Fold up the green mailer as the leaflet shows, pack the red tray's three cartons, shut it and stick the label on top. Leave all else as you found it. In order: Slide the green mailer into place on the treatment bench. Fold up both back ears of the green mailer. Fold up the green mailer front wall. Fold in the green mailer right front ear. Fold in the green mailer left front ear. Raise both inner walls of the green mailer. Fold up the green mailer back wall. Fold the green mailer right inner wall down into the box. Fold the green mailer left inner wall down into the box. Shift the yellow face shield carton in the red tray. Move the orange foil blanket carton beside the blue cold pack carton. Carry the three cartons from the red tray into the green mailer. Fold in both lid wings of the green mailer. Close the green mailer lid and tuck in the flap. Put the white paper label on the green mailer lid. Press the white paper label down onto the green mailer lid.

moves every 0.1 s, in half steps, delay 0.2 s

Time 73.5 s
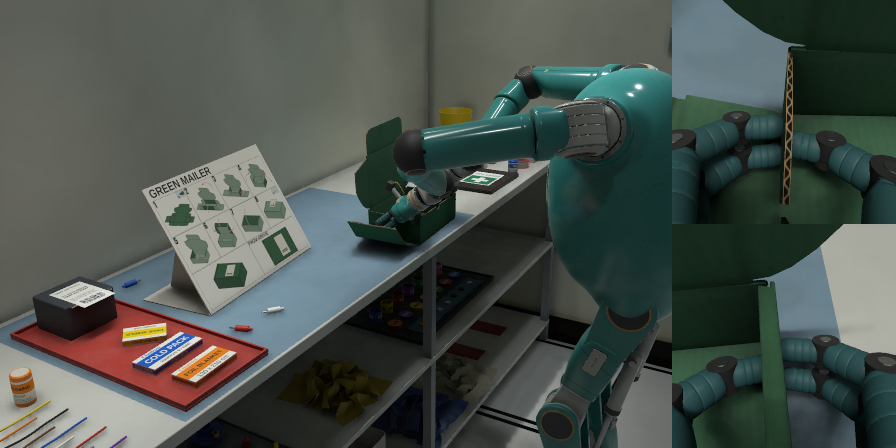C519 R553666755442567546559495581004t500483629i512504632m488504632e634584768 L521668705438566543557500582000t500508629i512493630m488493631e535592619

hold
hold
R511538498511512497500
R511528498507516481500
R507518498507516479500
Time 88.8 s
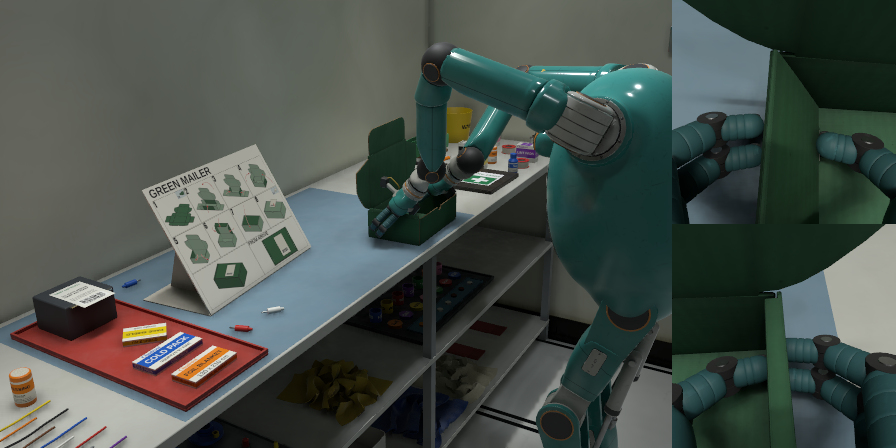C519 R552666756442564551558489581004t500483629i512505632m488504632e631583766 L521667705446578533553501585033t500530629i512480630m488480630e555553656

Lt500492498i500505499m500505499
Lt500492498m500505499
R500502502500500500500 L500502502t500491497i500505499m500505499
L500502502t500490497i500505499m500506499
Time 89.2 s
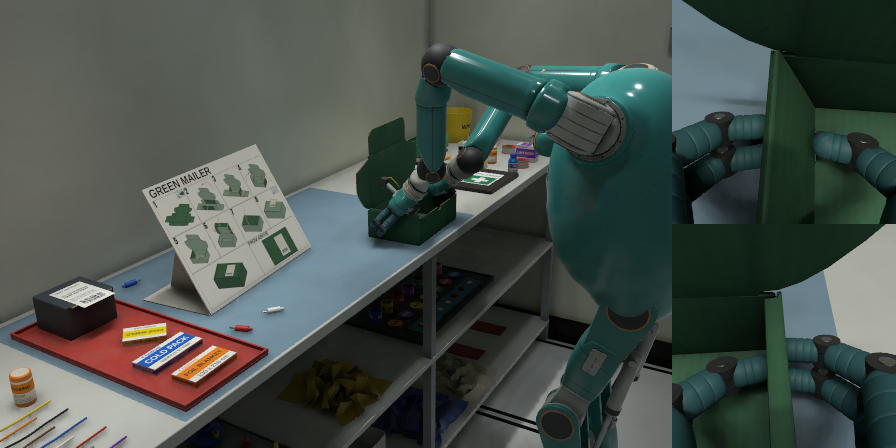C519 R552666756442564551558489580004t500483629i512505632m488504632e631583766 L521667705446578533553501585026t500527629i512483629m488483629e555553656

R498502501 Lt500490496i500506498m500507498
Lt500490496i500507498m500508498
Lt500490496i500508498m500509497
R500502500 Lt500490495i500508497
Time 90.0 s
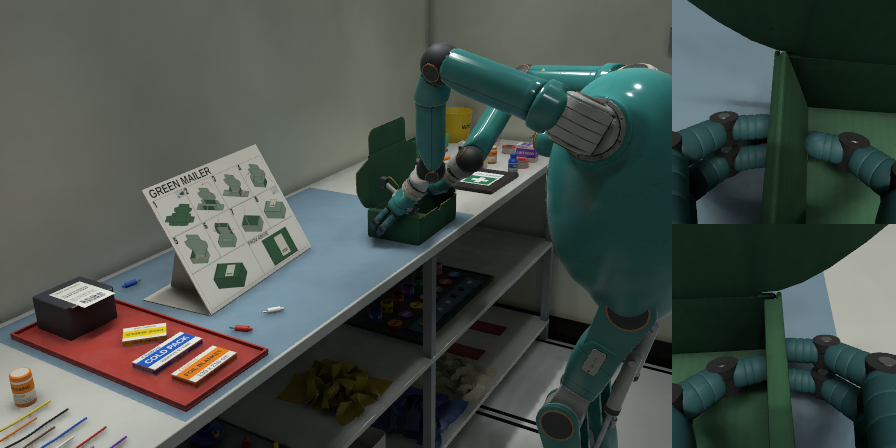C519 R552665756443565550558489581003t500483629i512505631m488504632e631583766 L521667705446577533553501585019t500522629i512486630m488485630e555553655

R504514501502498500500 Lm500510495e495506497
R506516501504498499500 Lt500489494
R506516501
L503502503t500491495i500507497m500508496
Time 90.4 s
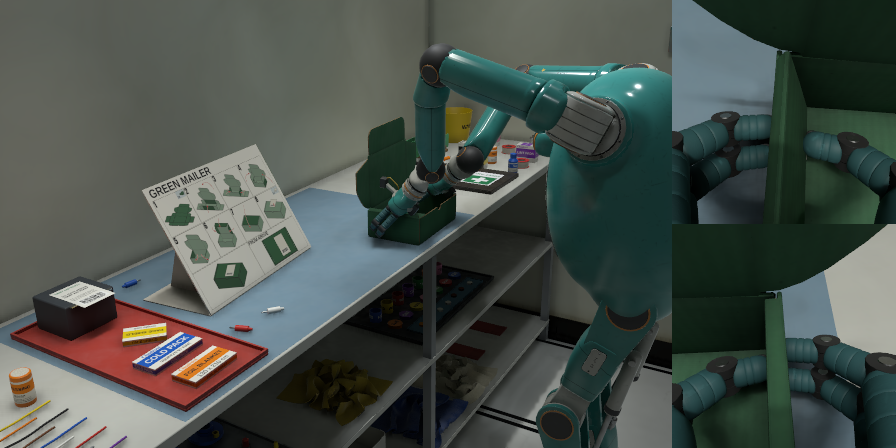C519 R552666756442565550558489581003t500483629i512505632m488504632e631583766 L521667705446578533553501585017t500521629i512487629m488487630e554553655

Lt500492495
Lt500493496i500506498m500507497
L501502502498500500500t500489493i500509495m500510495e500502500
L500502498496498501500t500487492i500510494m500511494e500504502
L499502496495496503500t500484491i500513494m500514494e500504502
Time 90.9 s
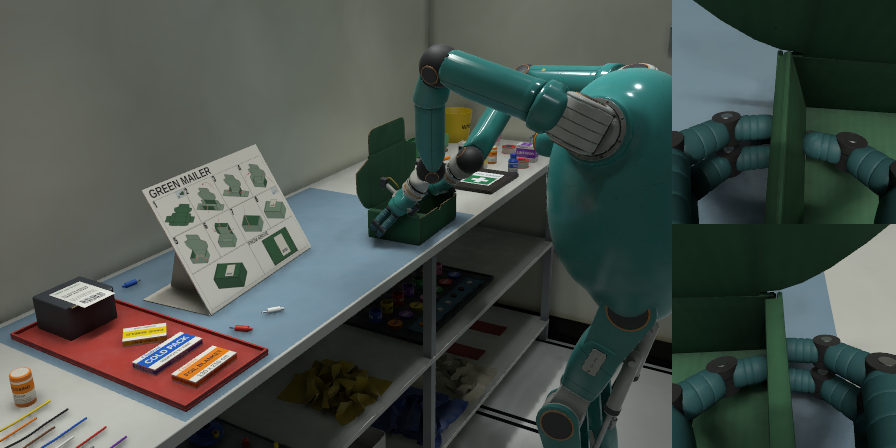C519 R552666756443565550558488581004t500483629i512505632m488503632e631583766 L521667705446578533553501585016t500520629i512487630m488487630e554554655

R506516501 L497502497495494503500t500486493i500512496e498506501
L497500497495496503500t500488494i500509497m500510496
Lt500490495m500508497e493506494
Lt500490494i500506497
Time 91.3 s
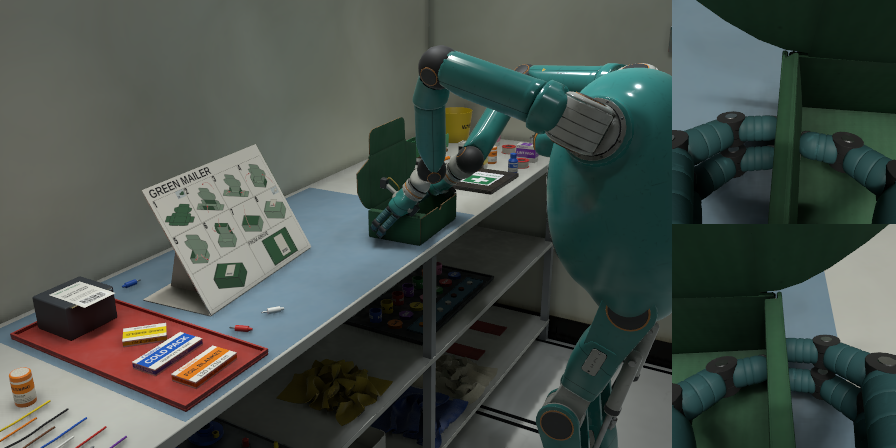C519 R552666756443565550557488581004t500483629i512505631m488503632e631583766 L520667704444578529551505586010t500517629i512491628m488490629e553555654

hold
Lt500487493i500509497m500510496
hold
hold
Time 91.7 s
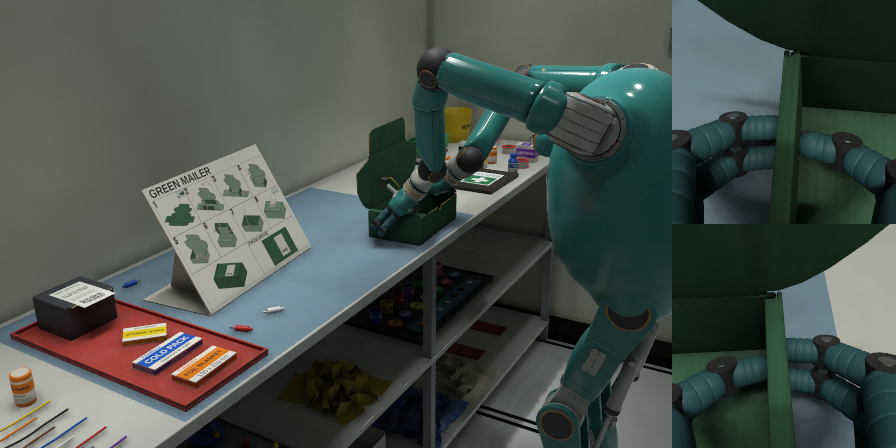C519 R552666756443565550557488581004t500483629i512505631m488503632e631583766 L521667704443578528550506586009t500517629i512491629m488491629e552555654

hold
hold
L498504501502500500500t500490494i500507497m500507497e492510492
L500508502505500503500t500491495i500506497m500506497e483518486
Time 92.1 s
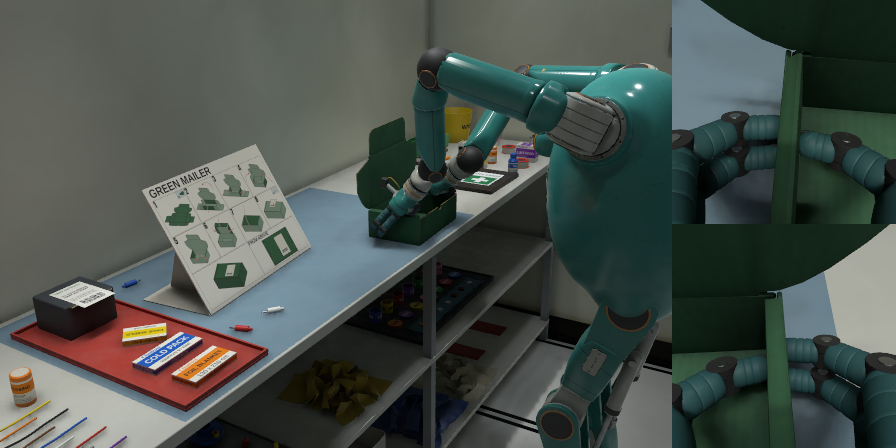C519 R552666756443565550557488581004t500483629i512505631m488503632e631583766 L521667703443578528550506586008t500517629i512492630m488492630e552555654

L498512501507500506500t500492496i500505498m500505498e481526485
L498516501506500510500e481532487
L498520501509500515500i500504498e477546486
L498526500512500519500t500493496e475562484
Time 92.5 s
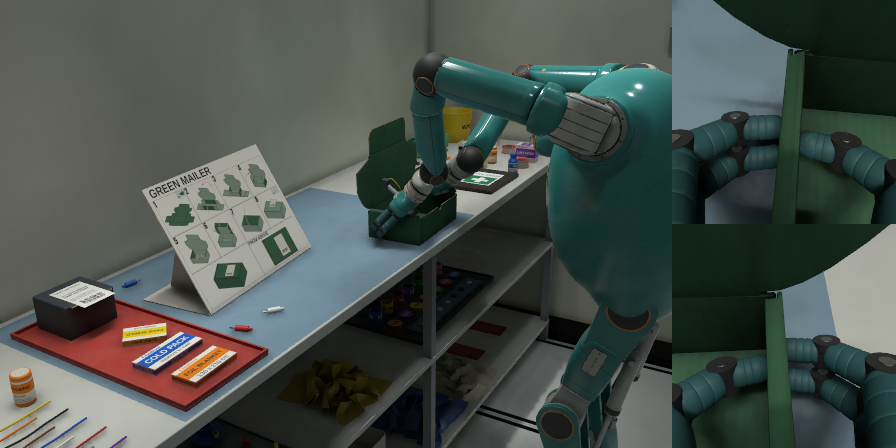C519 R552666756443565550558488581004t500483629i512505632m488503632e631583766 L520667704441575531550504586008t500517629i512492630m488492629e550558651

L498530500513502522500t500495497e477566486
L500532498513502522500t500497498i500504498e483566494
Lm500505499e488556499
Lt500498499
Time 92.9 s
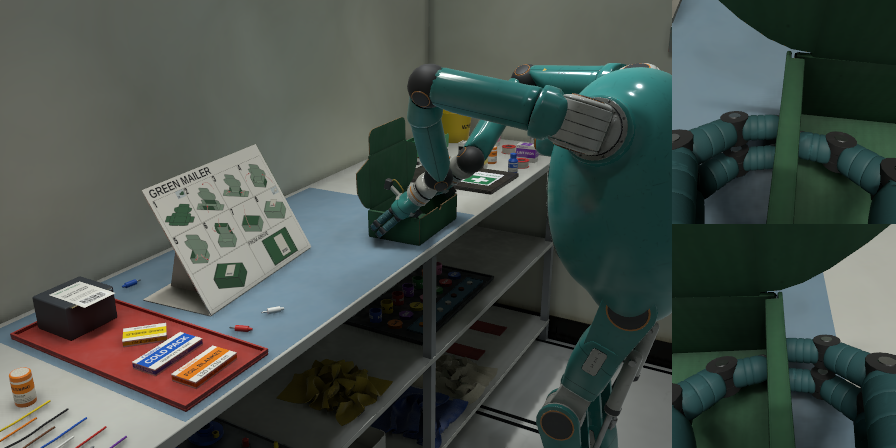C519 R552666756443565550558488581004t500483629i512505631m488503632e631583766 L520667704436569533549504587005t500514628i512492630m488491629e546563647

Lm500505499
hold
hold
R501510502499498496500 L499522496498502501500t500494497i500507497m500508497e488526489
R501504502496498493500t500512493i500488492m500488492 L499512498489504487500t500493496e488504481
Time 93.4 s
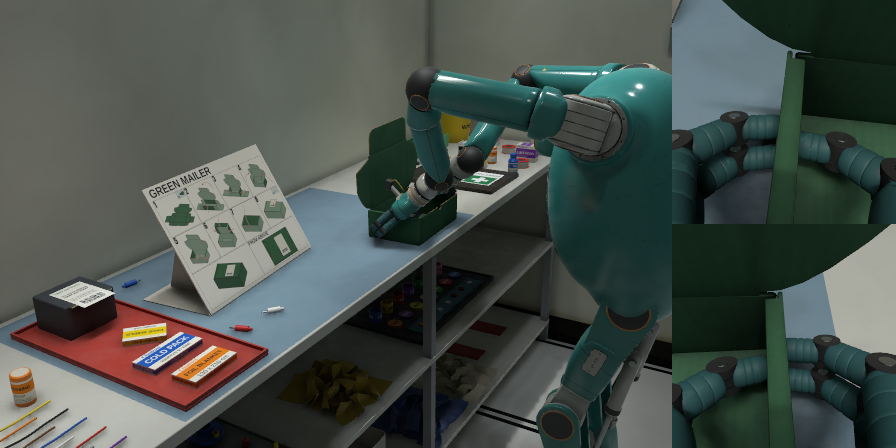C519 R553666756443565550558488581004t500483629i512505631m488504632e631583766 L520667704436569534549503587005t500514628i512492630m488491630e545564646

R500502500498500493500t500504498i500496498m500495498 L498504500490504489500t500498499i500502499m500503499
Rt500499500i500501500m500501500 L500502500497502497500t500501500i500499501m500499500
R500502500t500498500i500502501m500502500 L500502500500500500500t500502500i500497501m500497500
R500500500t500497500i500503500m500503500 L500502500t500503500i500496500m500496499
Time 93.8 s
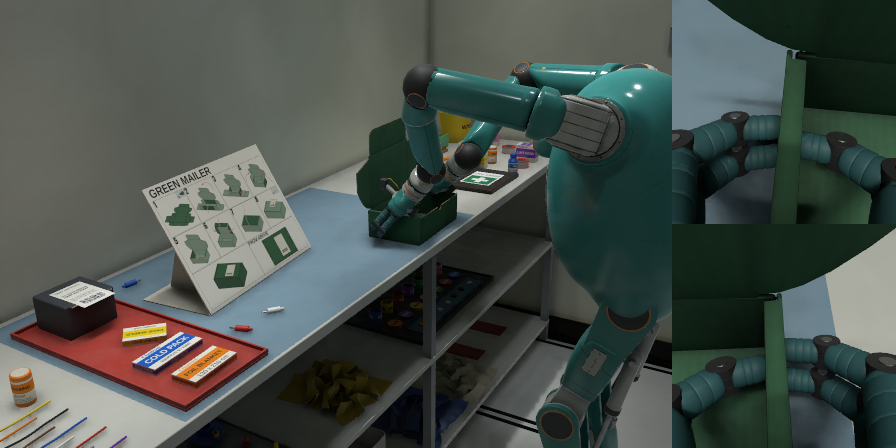C519 R553666756446569548557488581004t500482629i512505631m488504632e631582766 L520668704444578528551505586005t500514628i512492629m488491630e544562643

R502494499498498500500t500496500i500504500m500504500 L502494500t500504500i500495500m500495499
R505482495496498499500t500489501i500516499m500517499 L504482499502502500500t500512501i500486500m500487500
R509464488490498498500t500489501i500517499 L511458498t500509502i500487501m500488501
R513446482487498495500t500494501i500514499m500515499 L515440496502502499500m500491501
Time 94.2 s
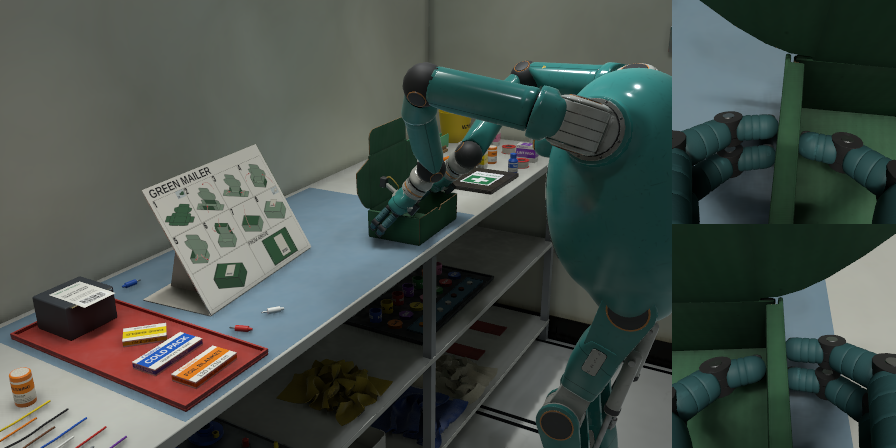C519 R553664756445569548557488582013t500478629i512509632m488508632e631581767 L521666704444578529551505586015t500518628i512487630m488487630e544561643

R517428480483498496500t500502500m500508499 L519420496502504499500
R520424478481498495500e534436514 L520416495503504497500m500498500
R512452484486498497500i500501500 L513446497t500500499
hold
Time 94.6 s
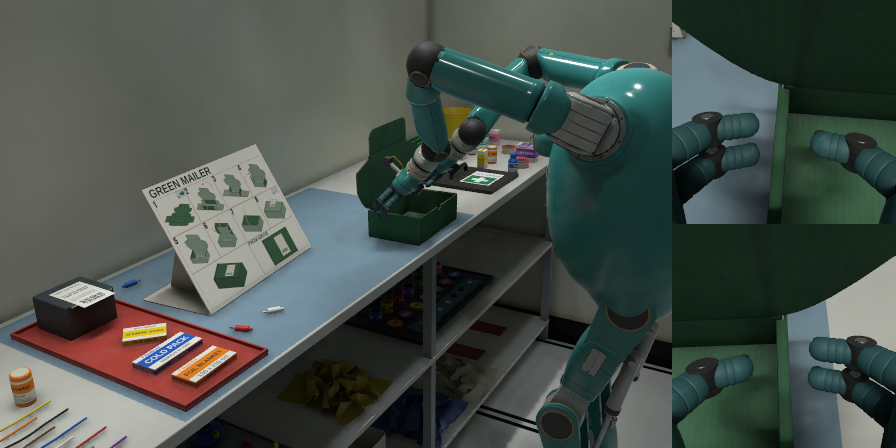C519 R556650752446575539555496583035t500472630i512525631m488524631e636571770 L524651703445577532553502585033t500526630i512476631m488476630e545550638

R500508500 L500508500
hold
hold
hold
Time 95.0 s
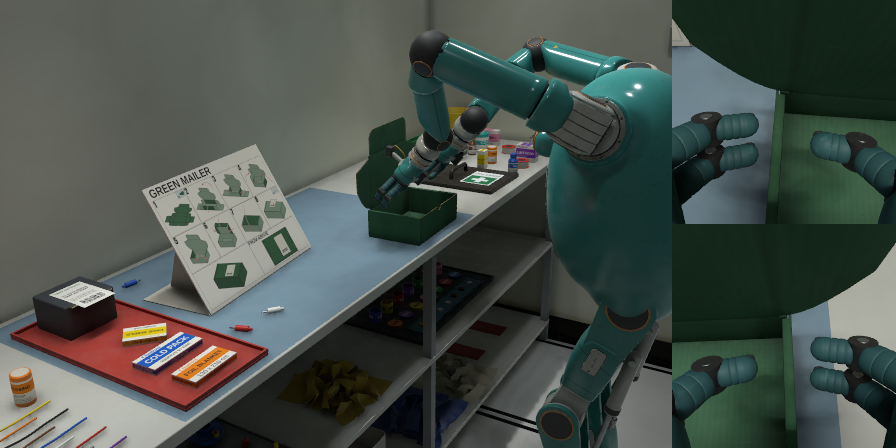C519 R557646750447577536555498584034t500474630i512525631m488525631e639565771 L525646703446578533553501585034t500526629i512476631m488475630e547544636

R500502500 L502504499
R500502502 L500504498
L500504498
hold
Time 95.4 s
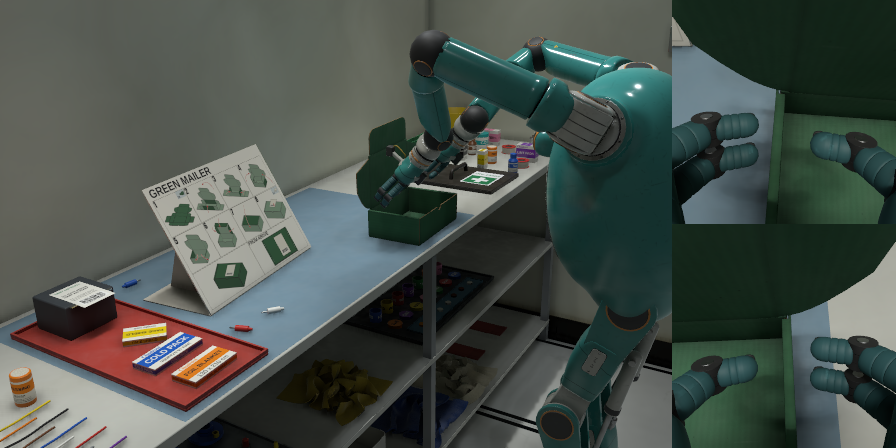C519 R557646750447577536555498584034t500474630i512525631m488525631e639565771 L525646703446578533553501585034t500526629i512476631m488475630e547544636

hold
R500502500
L500502500t500503502i500496502m500496502
Lt500521509i500479510m500479510
Lt500547509i500450510m500450510
Lt500561499i500434498m500434498
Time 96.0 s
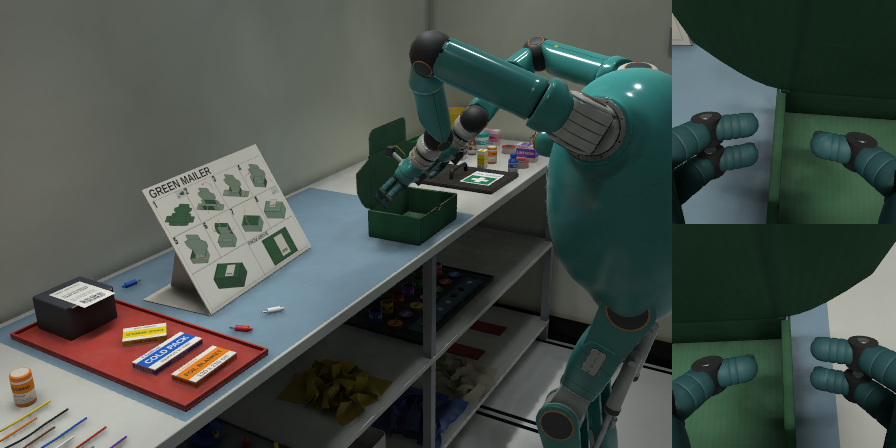C519 R557646750447577536555498584034t500474630i512525631m488525631e639565771 L525646703446578533553501585035t500527630i512475631m488474631e547544635

Lt500551489i500444487m500445487
Lt500530488i500469486
Lt500515491
Lm500496497
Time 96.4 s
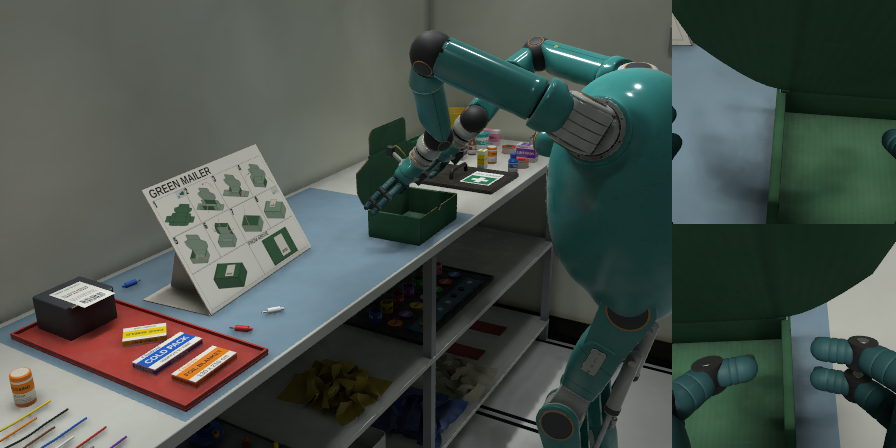C519 R557646750447577536555498584034t500474630i512525631m488525631e639565771 L525646703446578533553501585126t500587635i512409636m488410636e547544635

hold
Rt500498502i500502502m500502502
Rt500489509i500512510m500512510
Rt500473516i500529516m500530516
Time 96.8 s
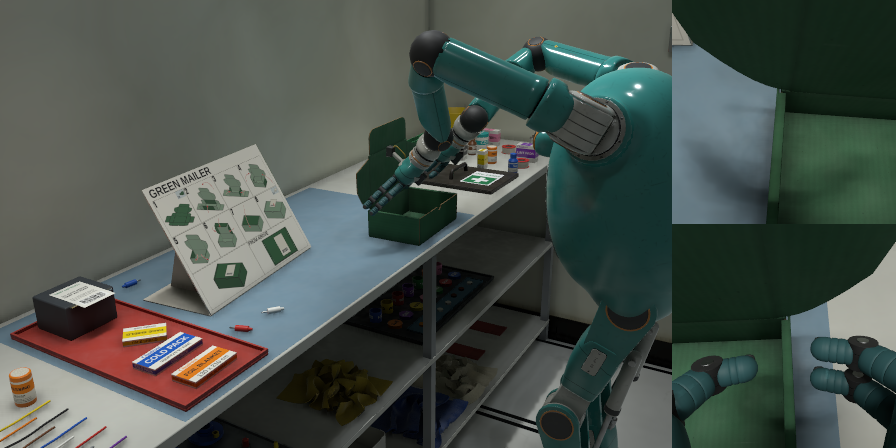C519 R557646750447577536555498584034t500474630i512525631m488525631e639565771 L525646703446578533553501585126t500602626i512398629m488399630e547544635

Rt500461514i500536514m500537514
Rt500466507i500531506m500531506
Rt500480500
Rt500490498i500511499m500510499
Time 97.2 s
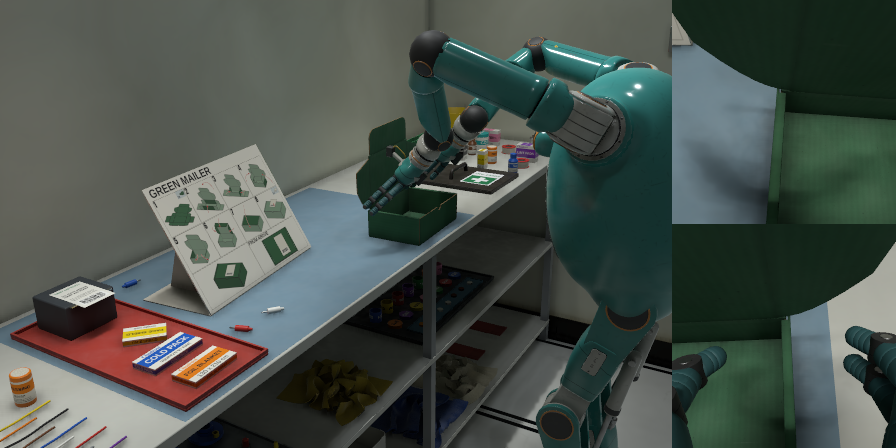C519 R557646750447577536555498584101t500440647i512559648m488559648e639565771 L525646703446578533553501585126t500602626i512398629m488399630e547544635

Ri500506499
hold
R517488508491492496500t500511500i500491500m500491500 L499494487502504499500t500492507i500509505m500510505
R548464524474476488500t500512500i500488500m500488500 L497482468506508493500t500488510i500513508m500513508
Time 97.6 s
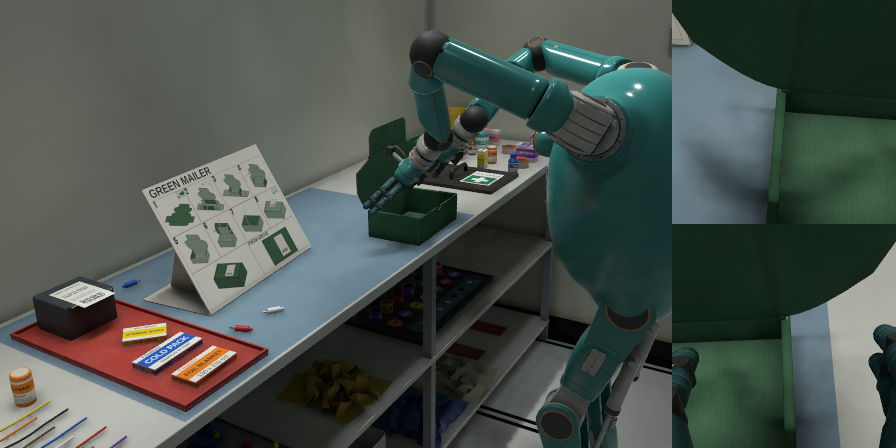C519 R557646750447577536555498584126t500426646i512574647m488574647e639565771 L525646703446578532553501585126t500602626i512398629m488399630e547544635

R568442535463466485500t500511499i500489499m500490499 L499472454511510490500t500488510i500513508m500513508
R570434536462466487500t500508499i500490499m500491499 L500470449511512488500t500487510i500512508m500512509
R561432536466468490500t500506500i500489500m500489500 L497472446511514488500t500487509i500513509m500511508
R555428534471470493500t500505500i500488500m500488500 L495470443512514486500t500486508i500512507m500512507
